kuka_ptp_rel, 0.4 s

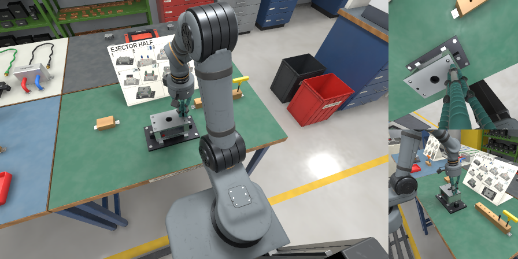R joints 1 -7 17 120 -13 49 -19, 520 30 126, 2 0 -100, 23 -97 1, 12. Torso joints 775. Base. Camera 8 146 748, 54 -18 -82, -31 -95 0

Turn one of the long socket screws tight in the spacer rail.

PTP_REL {A1 -6.77, A2 10.14, A3 0.45, A4 -0.70, A5 -0.49, A6 1.02, A7 42.21}
GRIP(0.0)
